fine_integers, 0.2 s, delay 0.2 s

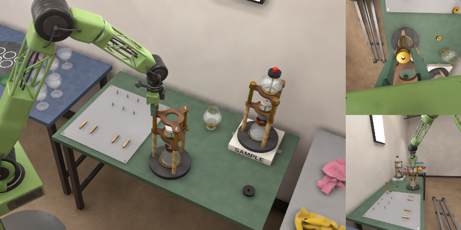R 720 -169 318, 0 0 -100, 73 68 0, 38. Base. Camera 6 -1258 1556, 43 58 -69, 82 -57 4
71987,-16931,31825,-12530,-28802,-45,3804,0,0,0

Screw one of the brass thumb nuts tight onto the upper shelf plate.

71998,-16927,31816,-12518,-28805,-44,1830,7,-1,0
